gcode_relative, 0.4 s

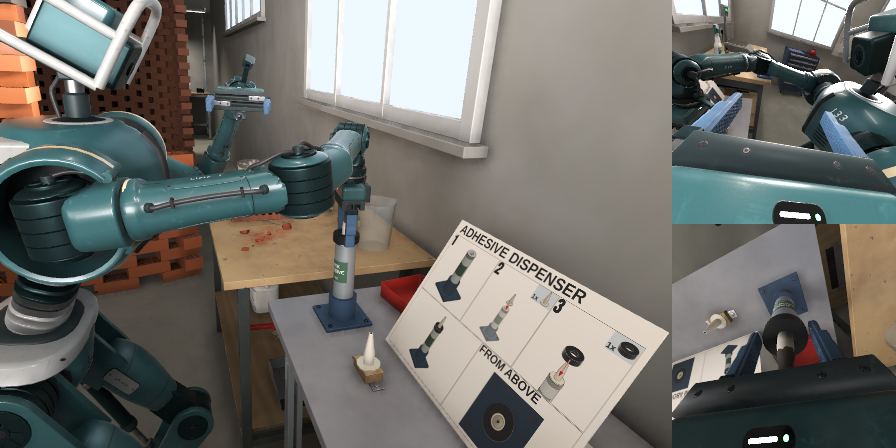R 510 15 206, 0 0 -100, 9 100 0, 66. L 298 170 455, -11 -99 -11, -99 11 2, 110. Base. Camera 235 -826 543, 27 90 -33, 96 -27 5

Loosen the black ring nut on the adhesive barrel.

T1 G91 G1 X0.0 Y0.0 Z0.0 A0.1 B0.0 C-29.6 S45.5
